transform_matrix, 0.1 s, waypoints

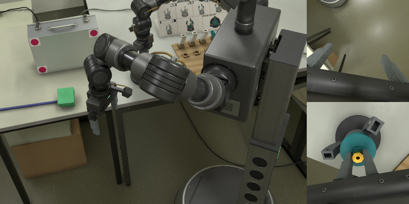R 580 -255 128, -1 1 -100, -17 -99 -1, 24. L 359 455 484, 0 0 -100, 0 100 0, 110. Base. Camera -198 1213 1494, 31 -63 -71, -91 -42 -3
right matrix: 0.986 -0.167 -0.006 0.580 -0.167 -0.986 0.006 -0.255 -0.007 -0.005 -1.000 0.128; gripper: 0.024
left matrix: -1.000 0.000 -0.001 0.359 0.000 1.000 0.000 0.455 0.001 0.000 -1.000 0.484; gripper: 0.110
base: 0.000 0.000 0.000

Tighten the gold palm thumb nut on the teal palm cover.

right matrix: 0.422 -0.906 -0.012 0.580 -0.906 -0.422 0.004 -0.254 -0.009 0.009 -1.000 0.128; gripper: 0.000
left matrix: -1.000 0.000 0.000 0.359 0.000 1.000 0.000 0.455 0.000 0.000 -1.000 0.483
base: 0.001 0.000 0.000
